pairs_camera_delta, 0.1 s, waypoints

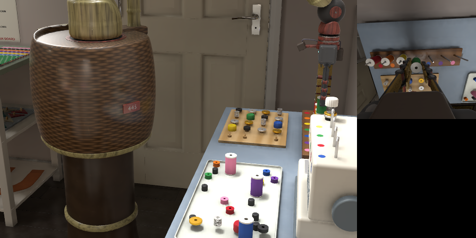R 465 -67 1571, 1 94 34, -23 33 -92, 29. Base. Camera 608, -1 -94 -34

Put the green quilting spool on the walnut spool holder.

position x=+1 y=+33 z=+12 rotation rx=-0.2 ry=-0.1 rz=+0.2 grip=-3 | base forward=+0 left=+1 turn_left=+0.0
